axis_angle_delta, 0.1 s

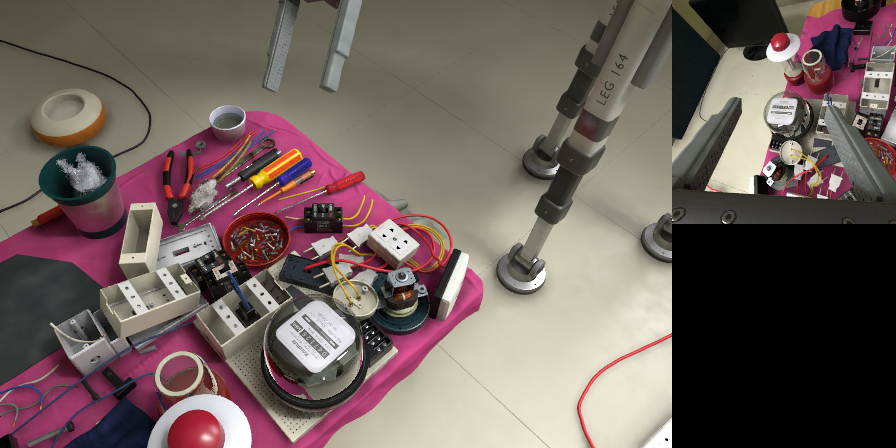R 585 -160 617, 70 43 -57, 19 -88 -43, 80. Camera 890 249 1019, -40 -47 -79, -75 66 -1

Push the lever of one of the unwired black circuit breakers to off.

position: 1.7 -1.6 0.5; rotation: -0.16 0.07 -0.98 9.1
